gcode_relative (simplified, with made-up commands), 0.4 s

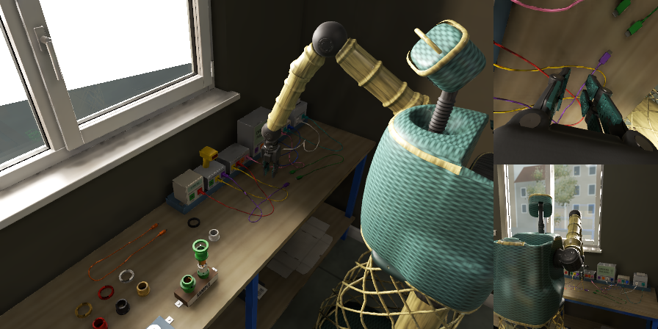R 680 -66 116, 2 -8 -100, -96 -26 0, 30. Camera -107 1064 1162, 51 -62 -59, -77 -64 1

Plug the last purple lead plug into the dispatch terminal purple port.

G91 G1 X-39.5 Y-39.1 Z-27.7 A0.8 B0.3 C-17.4 S30.0
